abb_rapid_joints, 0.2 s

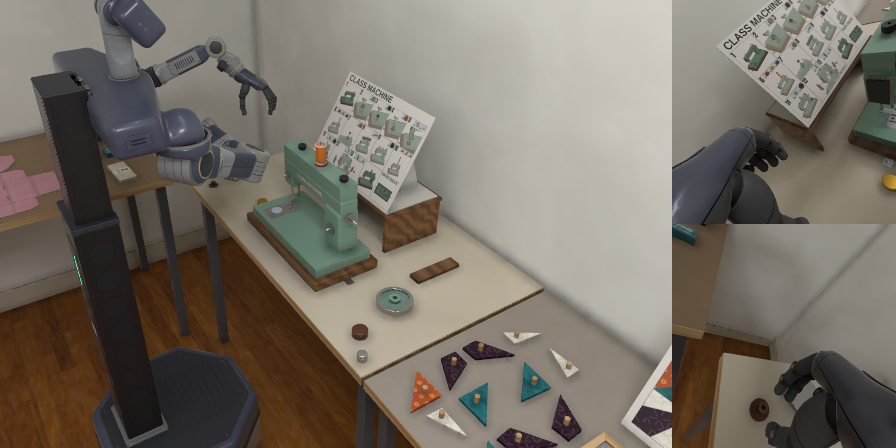R joints -38 64 -76 50 39 -49 37, 346 358 850, 1 4 -100, 50 87 4, 30, tips 15 24 124, 24 69 125, 6 70 125, -10 40 66, -21 39 60. L joints 71 76 -68 93 90 -75 -10, 504 301 1051, -3 -11 -99, -86 50 -3, 69, tips 15 -5 124, 21 -89 126, 4 -89 126, -13 -89 122, -27 -89 109. Torso joints 596. Base. Camera -303 -1429 1879, 45 70 -56, 84 -54 1
T_ROB_R: MoveAbsJ [-38.5,63.8,-76.4,50.2,39.4,-48.7,37.0], vmax, fine, tool0;
T_ROB_R: g_MoveTo 30.4;
T_ROB_R: Set_thumb [15.3,24.1,124.1];
T_ROB_R: Set_index [23.9,69.3,125.4];
T_ROB_R: Set_middle [5.8,69.7,125.0];
T_ROB_R: Set_ring [-10.0,40.1,66.2];
T_ROB_R: Set_little [-21.4,39.3,60.0];
T_ROB_L: MoveAbsJ [70.7,76.0,-68.0,93.2,89.6,-75.3,-10.2], vmax, fine, tool0;
T_ROB_L: g_MoveTo 68.9;
T_ROB_L: Set_thumb [15.0,-4.8,124.4];
T_ROB_L: Set_index [20.9,-88.7,125.8];
T_ROB_L: Set_middle [3.8,-88.6,125.6];
T_ROB_L: Set_ring [-12.7,-88.7,121.9];
T_ROB_L: Set_little [-27.4,-88.9,108.9];
Set_torso [595.9];
Set_base [0.0,0.0,0.0];

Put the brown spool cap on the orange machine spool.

T_ROB_R: MoveAbsJ [-44.1,65.9,-74.6,40.6,44.1,-47.6,31.4], vmax, fine, tool0;
T_ROB_R: Set_thumb [15.4,23.9,124.1];
T_ROB_R: Set_index [24.2,69.4,125.6];
T_ROB_R: Set_middle [5.8,69.8,125.1];
T_ROB_R: Set_ring [-10.0,40.2,65.7];
T_ROB_R: Set_little [-21.1,39.3,60.0];
T_ROB_L: MoveAbsJ [70.6,76.1,-68.0,93.2,89.6,-75.3,-10.1], vmax, fine, tool0;
T_ROB_L: g_MoveTo 68.7;
T_ROB_L: Set_thumb [15.0,-5.1,124.4];
T_ROB_L: Set_index [20.9,-89.0,125.8];
T_ROB_L: Set_middle [3.8,-89.0,125.6];
T_ROB_L: Set_ring [-12.6,-89.4,121.8];
T_ROB_L: Set_little [-27.4,-88.2,108.9];
Set_base [0.1,0.2,0.0];
